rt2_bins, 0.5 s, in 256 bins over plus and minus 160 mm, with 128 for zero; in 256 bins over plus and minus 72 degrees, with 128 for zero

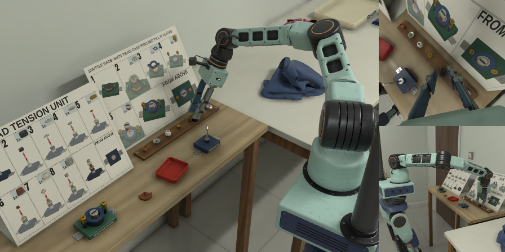R 601 -265 54, 23 34 -91, 80 -59 -1, 33. Base. Camera -171 921 1035, 45 -67 -60, -83 -56 0

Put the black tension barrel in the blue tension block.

0 128 128 115 128 128 128 193 128 128 128
